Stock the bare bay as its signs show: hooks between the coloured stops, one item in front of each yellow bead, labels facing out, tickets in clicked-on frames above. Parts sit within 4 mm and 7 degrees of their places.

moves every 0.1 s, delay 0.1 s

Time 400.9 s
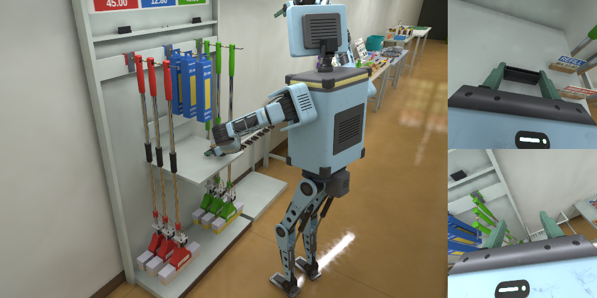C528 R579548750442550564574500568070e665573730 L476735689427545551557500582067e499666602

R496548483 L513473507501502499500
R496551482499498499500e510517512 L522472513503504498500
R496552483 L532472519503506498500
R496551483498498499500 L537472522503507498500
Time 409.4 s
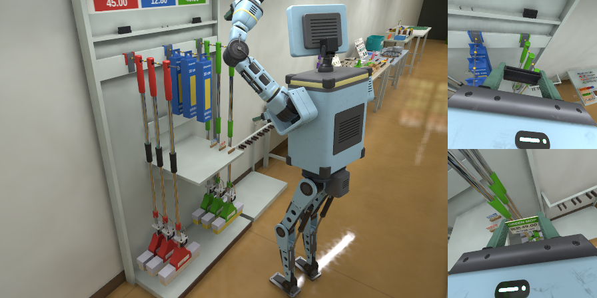C528 R554696728429547552565517574059e652655743 L507543693449550570581500559067e513571607

R528463517495499498500
R521458511497499497500
R515453507499500497500e515463507
R511448504501500496500
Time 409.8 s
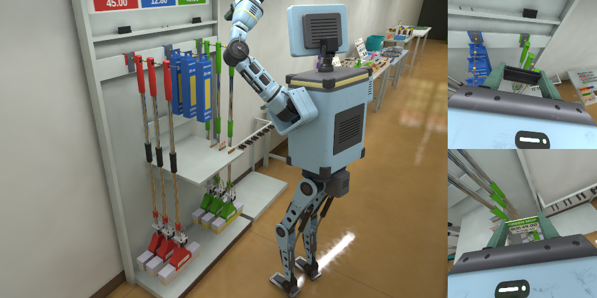C528 R565679735430553547565519574059e668642748 L508543693449550570581500559067e513571607

R510448503502500496500
R510446503502501496500
R510448503501501496500 L501500500
R510447503501501496500
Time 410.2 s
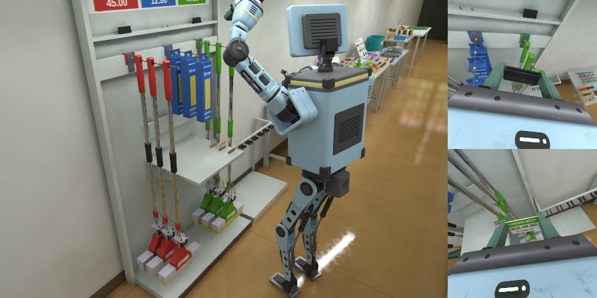C528 R569656736433556549566514574059e672626750 L508543692449550570581500559067e513571607

R510447503502500497500
R510447503502500497500
R510447503501501496500
R510448503501501496500
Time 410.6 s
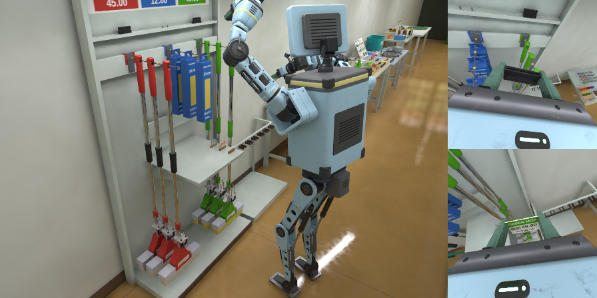C528 R573636738436558551567509574059e675612748 L508543693449550570581500559067e513571607

R509447503501500496500e504470492
R510447503502500496500e503471491
R510447503502501497500e502474491
R510447503501501497500
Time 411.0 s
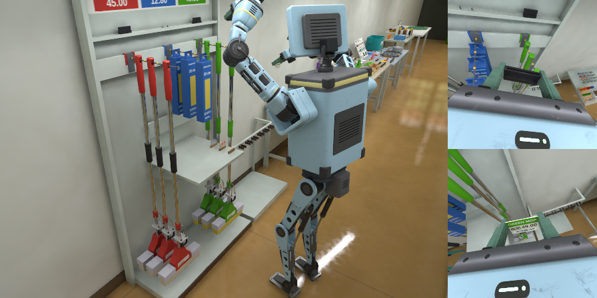C528 R578610739440561553568503573059e677600745 L508543693449550570581500559067e513571607

R510447503502500496500
R508448504502501497500
R506447507502502499500
R502447510503502502500e494476487
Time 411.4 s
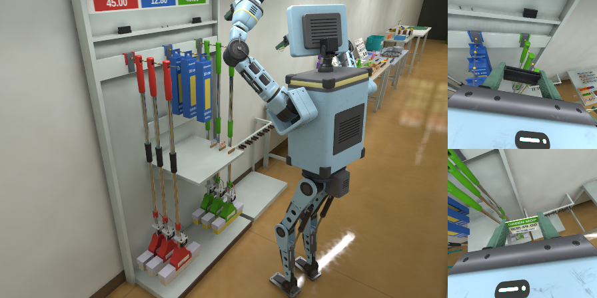C528 R582586741444562555569498572059e675589741 L508543693449550570581500559067e513571607

R500447512503502504500
R499447513503503505500
R498447514504503505500
R497448514504503505500
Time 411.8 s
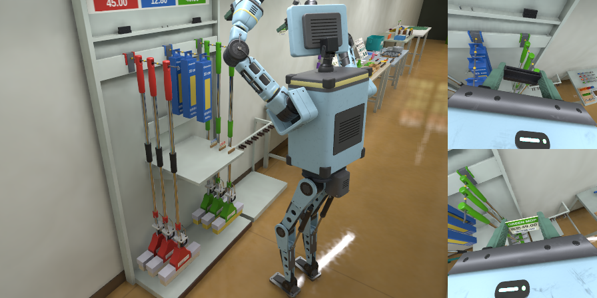C528 R582563746443557559571499570059e672580735 L508543692449550570581500559067e513571607

R497451513504503505500
R498463510503502504500
R499476507502502503500
R500488504
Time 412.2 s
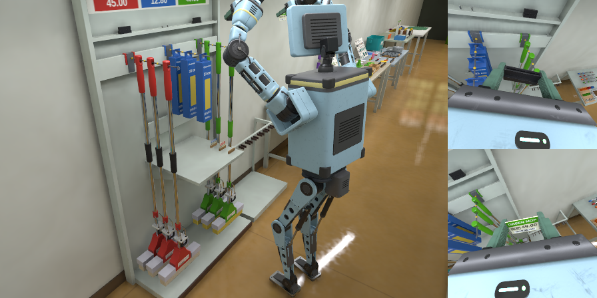C528 R581546751442551563574500568059e666572730 L508543692449550570581500559067e513571607

hold
hold
hold
B503501502
B512505510
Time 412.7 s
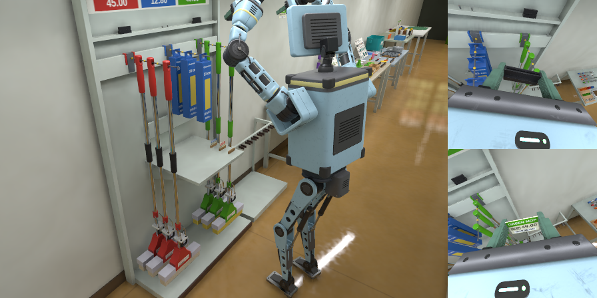C528 R581543752442550564574500567059e665571728 L508543693449550570581500559067e513571607

B525511520
B537516529
B546521537
B552524543
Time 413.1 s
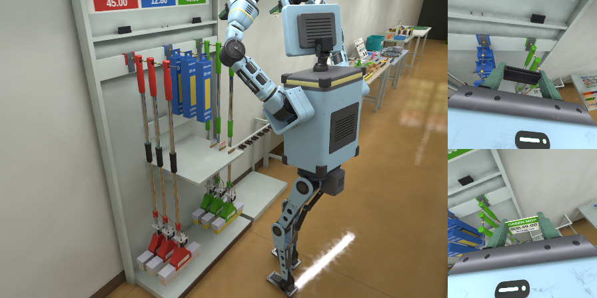C528 R567542754438549561571500571059e651571735 L497542690445549567577500563067e505571606

B555526545
B555525544
B551524542
B544520537
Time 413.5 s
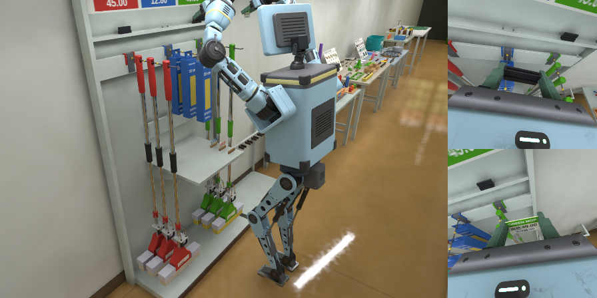C528 R525543757431550553561500579059e612571749 L464542685437550560568500573067e485571601

B534515528
B523510519
B510505509
hold
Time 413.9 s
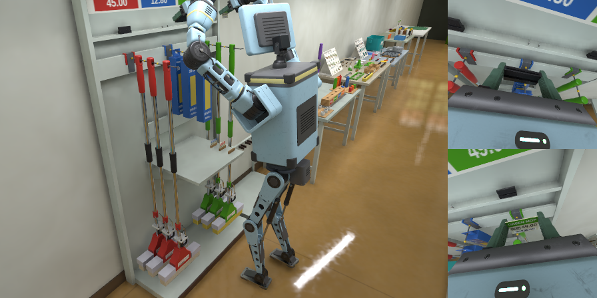C528 R497543755427550547554500584059e585571755 L443543679432550554562499578067e472571597

hold
hold
hold
hold
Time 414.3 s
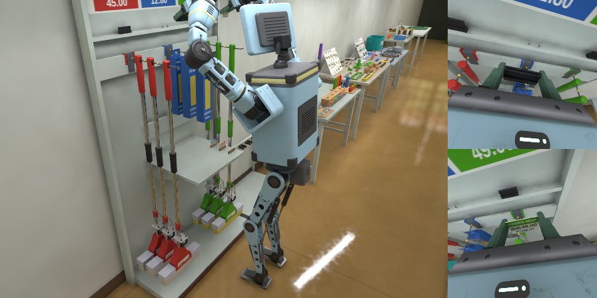C528 R498542754426550546553500585059e585571755 L444542677431550553561500579067e472571596

hold
hold
hold
hold
